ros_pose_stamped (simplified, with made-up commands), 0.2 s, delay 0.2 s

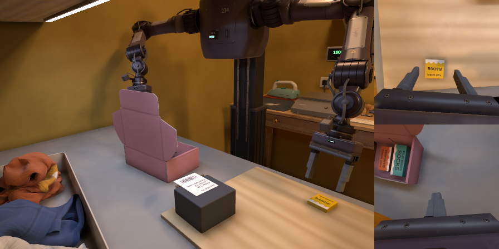R 444 -226 162, 28 23 -93, 31 -94 -14, 0. L 403 566 84, 30 -7 -95, -23 -97 0, 75. Base. Camera 1088 759 442, -66 -69 -29, -71 70 -4
right_pose: {position: {x: 0.4442, y: -0.2262, z: 0.1618}, orientation: {x: -0.972, y: -0.143, z: -0.159, w: 0.094}}
right_gripper: {position: 0.0000}
left_pose: {position: {x: 0.4032, y: 0.5660, z: 0.0840}, orientation: {x: 0.981, y: -0.115, z: 0.158, w: 0.019}}
left_gripper: {position: 0.0754}
base: {forward: 0.0000, left: 0.0000, turn_left: 0.000}

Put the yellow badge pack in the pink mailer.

right_pose: {position: {x: 0.4446, y: -0.2261, z: 0.1616}, orientation: {x: -0.972, y: -0.143, z: -0.159, w: 0.094}}
right_gripper: {position: 0.0001}
left_pose: {position: {x: 0.4061, y: 0.5688, z: 0.0295}, orientation: {x: 0.982, y: -0.102, z: 0.157, w: 0.018}}
left_gripper: {position: 0.0514}
